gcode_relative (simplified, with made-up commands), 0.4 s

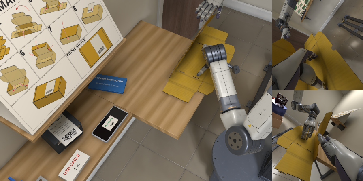R 474 -198 887, 2 42 -91, 5 91 42, 31, tips 55 104 74, 27 145 94, 4 153 102, -18 145 97, -40 123 85. L 393 26 834, 32 -1 -95, -5 100 -3, 96, tips 13 11 123, 19 -103 125, 4 -104 125, -13 -105 122, -28 -102 104. Base. Camera 177 942 1809, 32 -52 -79, -85 -52 0

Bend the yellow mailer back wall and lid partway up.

T1 G91 G1 X65.2 Y2.8 Z-2.4 A0.9 B-0.1 C-0.3 S30.3
T2 G91 G1 X0.0 Y0.0 Z0.0 A0.0 B0.0 C0.0 S95.5
T2 M100 (index) 0.1 -1.3 -0.4
